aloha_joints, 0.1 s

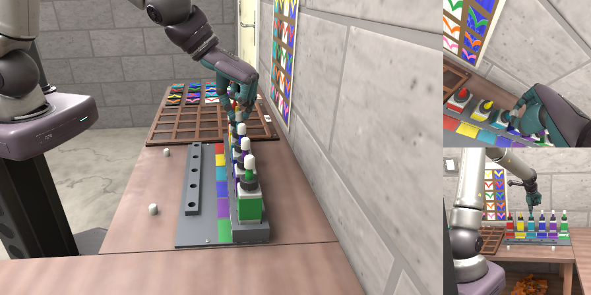R joints -11 26 -16 94 36 28 -43, 625 36 143, 2 -1 -100, 97 26 1, 3, tips 15 35 124, 16 60 126, 7 45 63, -10 42 56, -22 42 51. Torso joints 595. Base. Camera 797 -510 370, -32 82 -47, 94 34 -4
[-0.197, 0.455, -0.279, 1.642, 0.632, 0.488, -0.756, 0.03, 0.015, 0.035, 0.124, 0.016, 0.060, 0.126, 0.007, 0.045, 0.063, -0.010, 0.042, 0.056, -0.022, 0.042, 0.051, 0.595, 0.000, 0.000, 0.000]

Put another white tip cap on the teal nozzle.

[-0.191, 0.456, -0.273, 1.641, 0.635, 0.491, -0.768, 0.02, 0.015, 0.034, 0.124, 0.016, 0.061, 0.126, 0.007, 0.045, 0.062, -0.010, 0.041, 0.056, -0.022, 0.042, 0.050, 0.595, 0.000, 0.000, 0.000]
